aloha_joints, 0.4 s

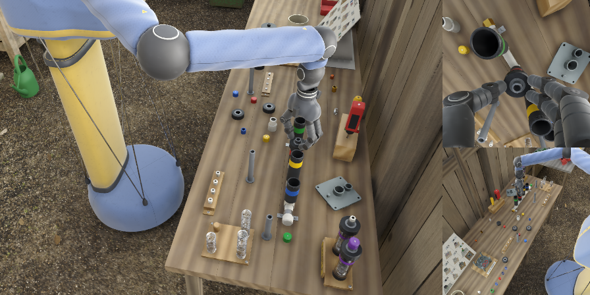R joints 78 47 -88 83 -82 -8 163, 829 -392 161, 0 0 -100, 80 -60 0, 35, tips 0 -29 176, 15 29 177, -15 29 178. Torso joints 868. Base. Camera 720 -1337 1019, -11 70 -70, 99 16 0
[1.357, 0.820, -1.539, 1.456, -1.424, -0.139, 2.842, 0.23, 0.000, -0.029, 0.176, 0.015, 0.029, 0.177, -0.015, 0.029, 0.178, 0.868, 0.000, 0.000, 0.000]

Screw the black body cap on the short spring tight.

[1.359, 0.822, -1.539, 1.458, -1.426, -0.138, 2.838, 0.11, 0.000, -0.023, 0.175, 0.015, 0.025, 0.177, -0.015, 0.026, 0.177, 0.868, 0.000, 0.000, 0.000]
